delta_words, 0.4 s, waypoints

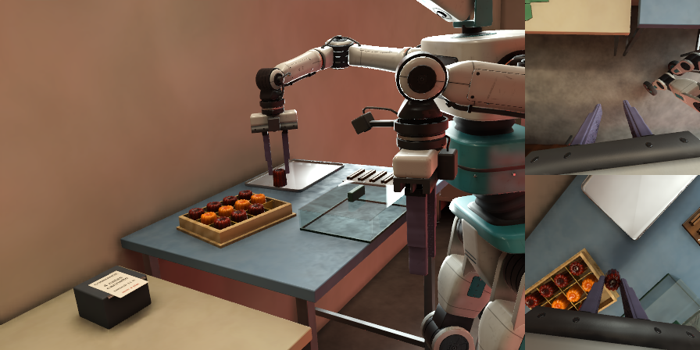R 8 394 1402, 0 100 1, 100 0 -3, 36. L 199 339 669, 0 100 0, 47 0 88, 50. Base. Camera 508, -3 28 96, 99 10 0

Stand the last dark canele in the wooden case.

R left 27 down 2 near 83 cw 2 close 1 L right 0 B500500500
